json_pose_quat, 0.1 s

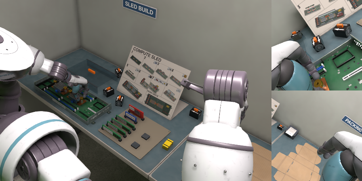R 429 -545 531, 0 0 -100, 100 0 0, 119, tips 21 -14 152, 30 130 154, 6 130 155. L 603 359 58, 0 0 -100, -100 0 0, 11, tips 21 -37 154, 24 -80 155, 9 -56 91. Base. Camera -206 -756 1133, 60 52 -60, 67 -75 2
{"right": {"position": [0.429, -0.545, 0.531], "rotation": [0.000, 0.707, 0.707, -0.002], "gripper": 0.119, "thumb": [0.021, -0.014, 0.152], "index": [0.030, 0.130, 0.154], "middle": [0.006, 0.130, 0.155]}, "left": {"position": [0.603, 0.359, 0.058], "rotation": [0.000, -0.708, 0.706, 0.003], "gripper": 0.011, "thumb": [0.021, -0.037, 0.154], "index": [0.024, -0.080, 0.155], "middle": [0.009, -0.056, 0.091]}, "base": [0.000, 0.000, 0.000]}

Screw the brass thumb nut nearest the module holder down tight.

{"left": {"gripper": 0.000, "thumb": [0.023, -0.051, 0.151], "index": [0.025, -0.067, 0.152]}}
